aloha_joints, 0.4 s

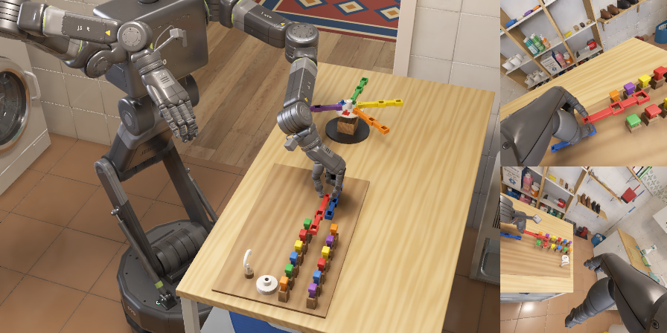R joints -13 135 31 114 107 -55 49, 433 -258 377, 0 0 -100, 100 0 0, 96, tips 15 -12 123, 21 106 124, 4 106 125, -13 107 122, -28 104 102. L joints 84 11 -95 64 49 -69 96, 650 40 104, 11 -18 -98, -88 -48 -1, 3, tips 15 -33 124, 16 -59 125, 7 -44 65, -10 -41 58, -21 -41 52. Torso joints 375. Base. Camera 1574 -1040 1352, -58 51 -63, 68 73 -3
[1.459, 0.192, -1.659, 1.111, 0.847, -1.201, 1.682, 0.03, 0.015, -0.033, 0.124, 0.016, -0.059, 0.125, 0.007, -0.044, 0.065, -0.010, -0.041, 0.058, -0.021, -0.041, 0.052, -0.232, 2.356, 0.532, 1.995, 1.861, -0.952, 0.863, 1.00, 0.015, -0.012, 0.123, 0.021, 0.106, 0.124, 0.004, 0.106, 0.125, -0.013, 0.107, 0.122, -0.028, 0.104, 0.102, 0.375, 0.000, 0.000, 0.000]

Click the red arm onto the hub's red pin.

[1.496, 0.626, -1.663, 1.658, 0.826, -1.267, 1.742, 0.00, 0.017, -0.050, 0.118, 0.019, -0.043, 0.119, 0.007, -0.044, 0.063, -0.010, -0.041, 0.057, -0.021, -0.041, 0.052, -0.230, 2.353, 0.531, 1.993, 1.862, -0.954, 0.858, 1.00, 0.015, -0.012, 0.123, 0.021, 0.106, 0.124, 0.004, 0.106, 0.125, -0.013, 0.107, 0.122, -0.028, 0.104, 0.102, 0.374, 0.000, 0.000, 0.000]
